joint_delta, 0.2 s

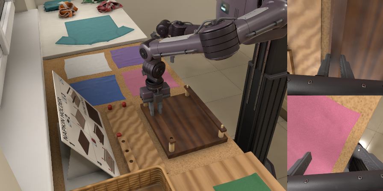R joints -29 -7 19 127 21 -98 24, 270 -338 61, 0 0 -100, -90 -43 0, 110. L joints 85 17 -111 86 -67 -3 69, 467 53 89, 0 0 -100, -100 0 0, 21. Torso joints 796. Base. Camera 763 900 814, -23 -78 -58, -95 32 -5

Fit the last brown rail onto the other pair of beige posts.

L495499497495504497496479 B500500500
